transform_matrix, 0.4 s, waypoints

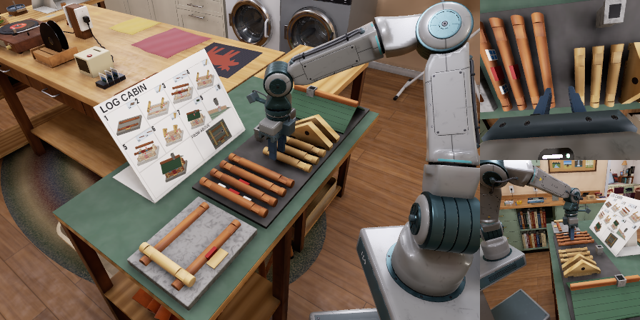R 359 -332 86, 1 0 -100, -64 -77 -1, 33. Camera 457 456 721, 1 -77 -64, -100 4 -6
matrix: 0.769 -0.640 0.006 0.359 -0.640 -0.769 0.003 -0.332 0.002 -0.006 -1.000 0.086; gripper: 0.033

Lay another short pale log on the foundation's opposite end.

matrix: 0.768 -0.640 0.007 0.325 -0.640 -0.768 0.005 -0.370 0.002 -0.008 -1.000 0.073
